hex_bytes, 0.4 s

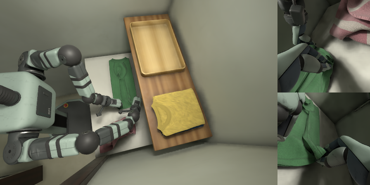R 67 924 238, 4 99 16, 26 -17 95, 1, tips 11 29 105, 18 41 105, 4 45 106, -11 38 102. L -53 923 201, 10 100 1, -99 10 -3, 0, tips 11 -32 105, 14 -44 106, 4 -44 105, -11 -38 103. Base. Camera 965, 9 94 32, 99 -10 0

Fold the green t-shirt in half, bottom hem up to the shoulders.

8568E36E472B7FC7E4FFF80080080080080080080080080080080080071E8096C87E27FA78FFFF800800800800800800800800800800800800800800800
